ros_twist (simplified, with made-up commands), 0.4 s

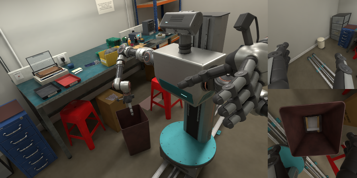R 262 -411 479, 5 0 -100, -25 -97 -1, 126, tips 0 -95 131, 23 94 134, 0 93 134, -23 94 133. L 449 395 1134, 90 -28 -32, -37 -89 -25, 126, tips 0 76 145, 23 -74 147, 0 -74 147, -23 -74 147. Base. Camera 670 546 1318, -38 -76 -53, -83 53 -15

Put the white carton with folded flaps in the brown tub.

finished: true
